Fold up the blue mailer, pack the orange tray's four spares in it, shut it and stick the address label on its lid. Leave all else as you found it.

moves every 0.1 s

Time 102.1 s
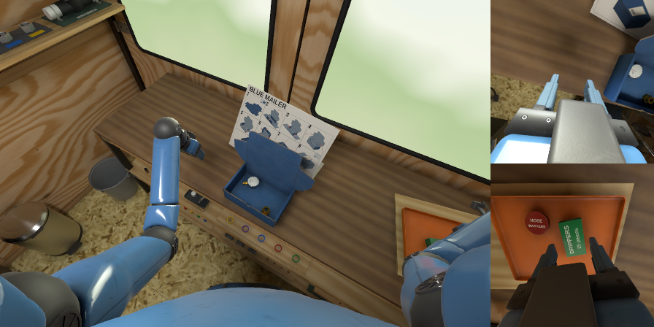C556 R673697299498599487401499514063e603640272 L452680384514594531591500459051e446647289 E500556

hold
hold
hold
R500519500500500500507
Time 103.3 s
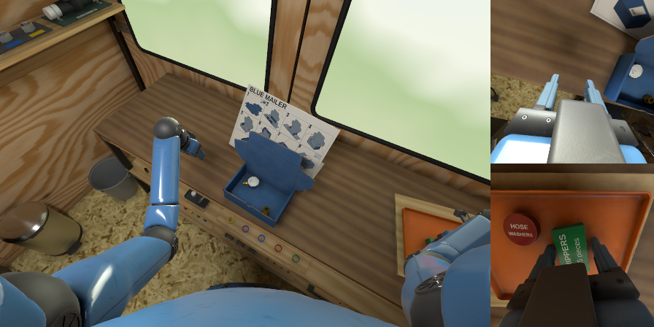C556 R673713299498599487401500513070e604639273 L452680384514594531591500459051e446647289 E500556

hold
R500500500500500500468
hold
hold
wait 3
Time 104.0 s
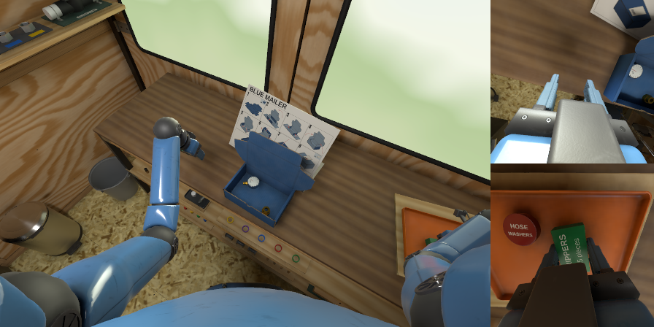C556 R673713299498599487401500513054e603639273 L452680384514594531591500459051e446647288 E500556

hold
hold
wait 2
R497486502500497500500
R491462505500492500500
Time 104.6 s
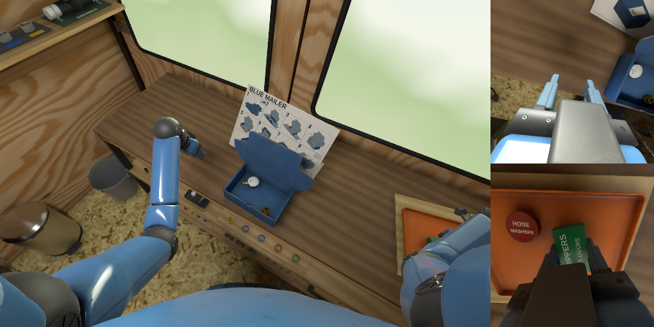C556 R672708300499599487400500509051e602640272 L452680384514594531591500459051e446647288 E500556

R477456511500482500500
R458471520500468500500
R445485527500459501500
R442492530500456501500
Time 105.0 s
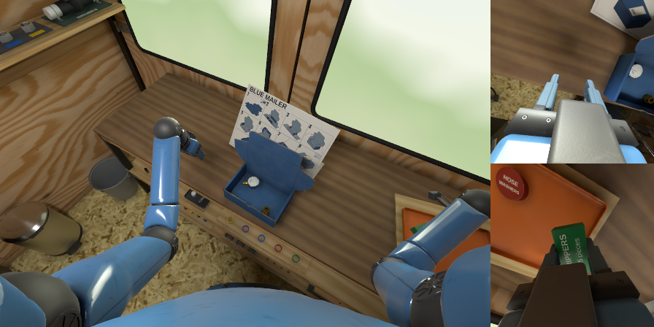C556 R653697309506599488408501461051e588648271 L452680384514594531591500459051e446647289 E500556

R441494530500455501500
R441494530500454501500
R441494528500454501500
R438494523500455501500
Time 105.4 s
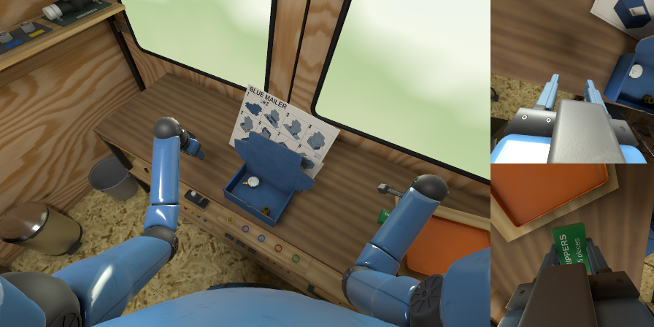C556 R627694321512599494454500411051e571653267 L452680384514594531591500459051e446647288 E500556

R436494515500456501500
R434495507500458501500
R433495502500459501500
R433495500500459501500
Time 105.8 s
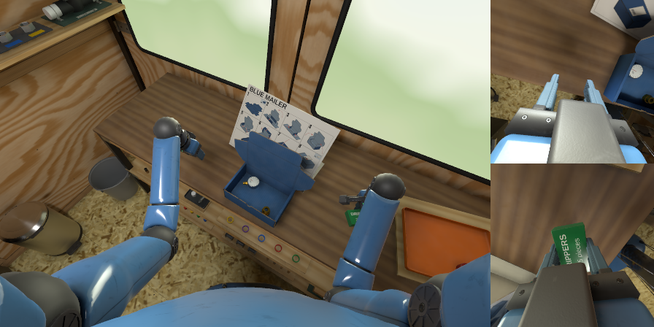C556 R603692324514599501507500400051e559656256 L452680384514594531591500459051e446647288 E500556

R433496500500460502500
R433496502500461502500
R435496510500467501500
R438497521500475500500
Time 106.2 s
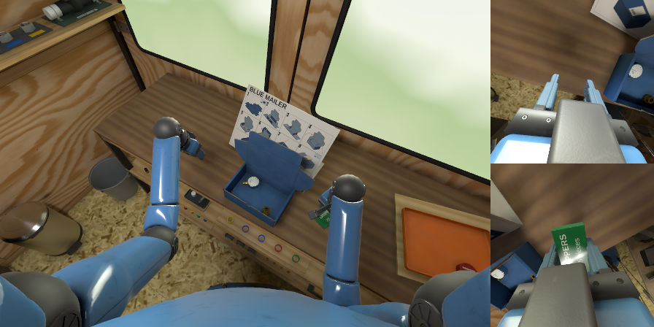C556 R571690327511599508563500422051e555656247 L452680384514594531591500459051e446647289 E500556

R441498531500482501500
R444499537500487501500
R445499539501489501500
R445498539501490500500
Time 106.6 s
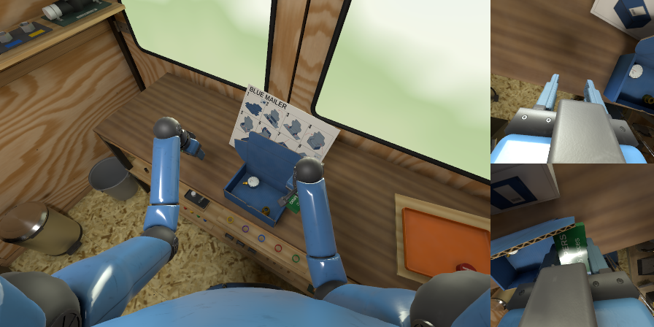C556 R546689342509599510577500436051e554656259 L452680383514594531591500459051e446647288 E500556

R450507537501491500500
R458524532501492501500
R472539524501494501500
R489547513
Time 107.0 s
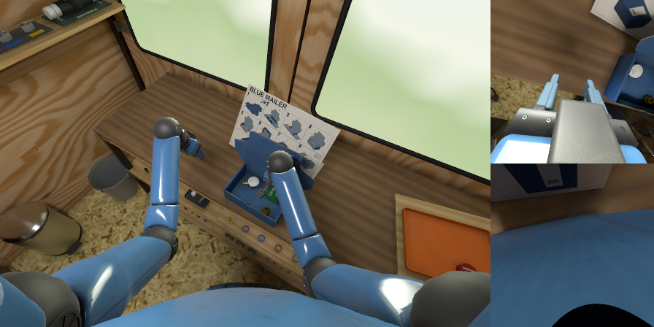C556 R531701354508599511583499444051e549653271 L452680383514594531591500459051e447647288 E500556

R499546506
R502536502
R502522501
R501509500500500500500
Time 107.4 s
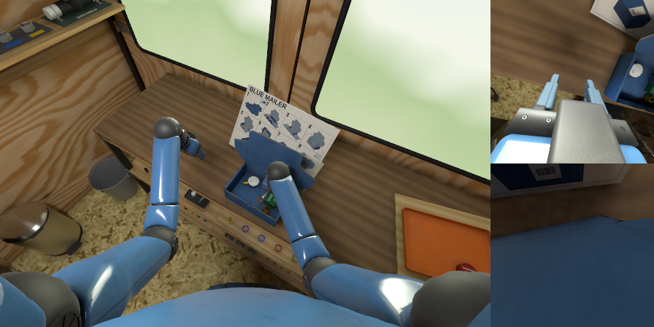C556 R532715356508599512583500444051e549653272 L452680384514594531591500459051e446647288 E500556

R500502500
hold
hold
R500499500500500500514
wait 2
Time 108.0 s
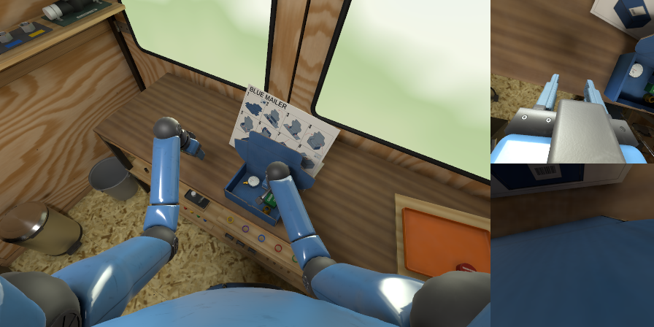C556 R532715356508599512583500444054e549653272 L452680384514594531591500459051e446647288 E500556

hold
R500500500
hold
R498486496
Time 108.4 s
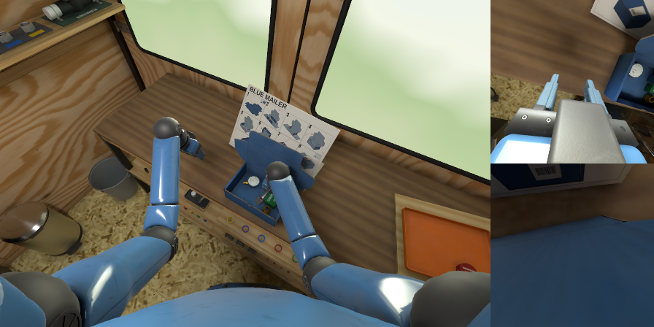C556 R532715355508599512583500444065e549653272 L452680384514594531591500459051e446647288 E500556

R493461490
R496447483
R506448477500501500500
R522461473499503500500
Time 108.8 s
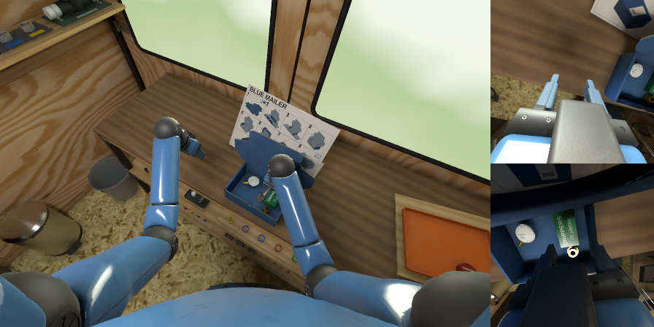C556 R533693348508599512582501443065e550654267 L452680384514594531591500459051e447647289 E500556

R540481470499504500500
R552495468499504500500
R556500467499504500500
R556500468499504500500
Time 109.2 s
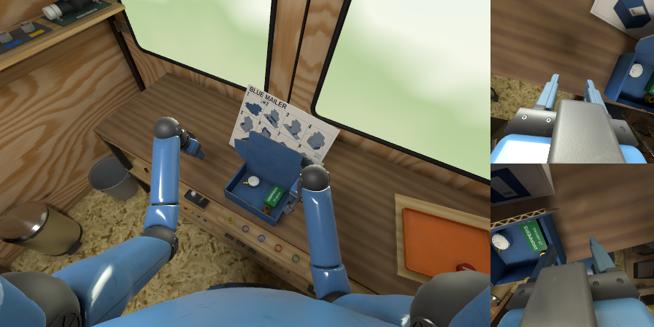C556 R551690336508599511579501439065e555656253 L452680384514594531591500459051e446647288 E500556

R555500468499505500500
R557501473499507500500
R560502482499511499500
R563503490499514499500
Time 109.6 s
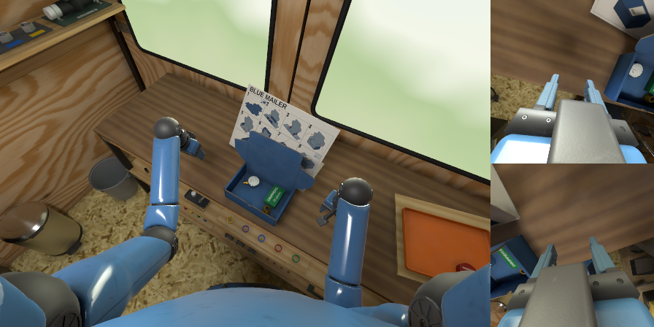C556 R580691325508599509570501428065e555656246 L452680384514594531591500459051e446647289 E500556

R564503496499516499500
R564504500499517499500
R565503501500518499500
R565503498500518499500
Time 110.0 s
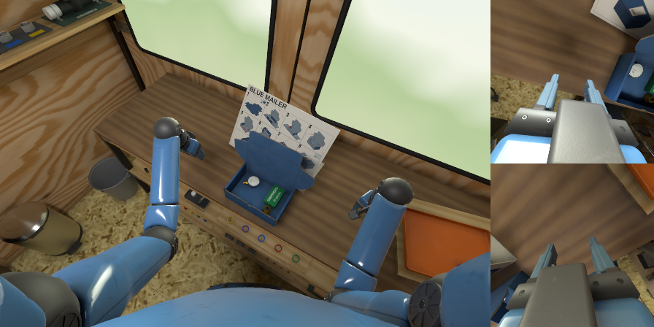C556 R608692324510599506549501413065e559656255 L452680383514594531591500459051e446647288 E500556

R564503495500518499500
R562503488500517499500
R560503478500516499500
R558503471500515499500
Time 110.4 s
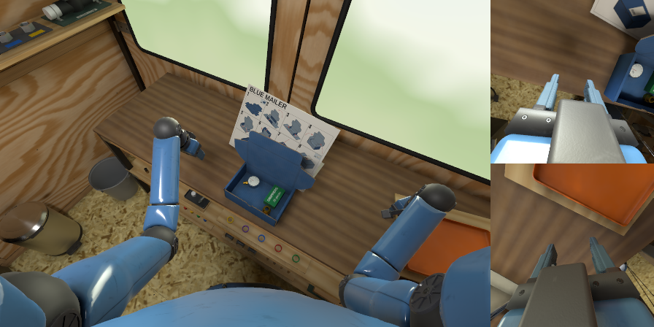C556 R634694317511599504526501404065e569654262 L452680383514594531591500459051e446647288 E500556

R556503468500515499500
R555503467499515499500
R555503466499514499500
R555503466500514499500
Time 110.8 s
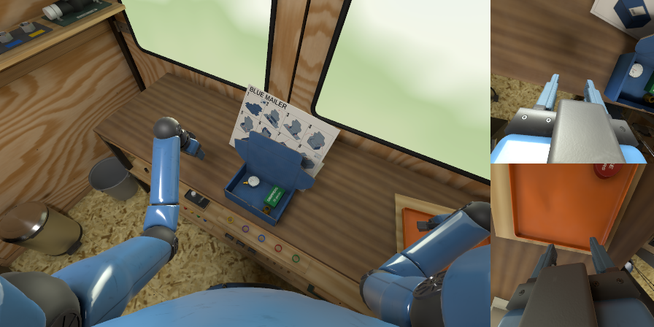C556 R658695304512599501505500400065e581651264 L452680384514594531591500459051e446647288 E500556

R555503467500515499500
R554503467500515499500
R552503468500514498500
R546502472499512499500
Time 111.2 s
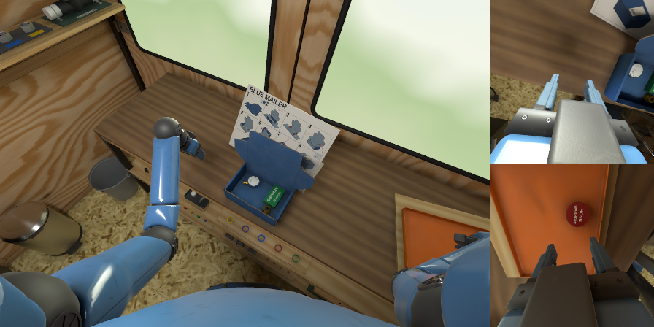C556 R681696290513599498484500401065e596645264 L452680384514594531591500459051e446647288 E500556

R538501477499510499500
R526501484500506499500
R511500492500503499500
hold
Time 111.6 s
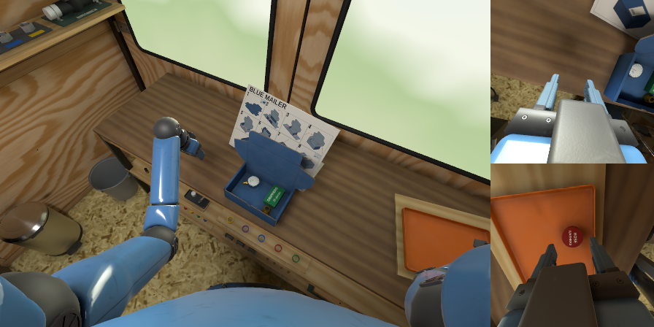C556 R690697285513599497476500403065e605640264 L452680384514594531591500459051e446647288 E500556

hold
hold
R500511500500513500500
R501523500500526500500
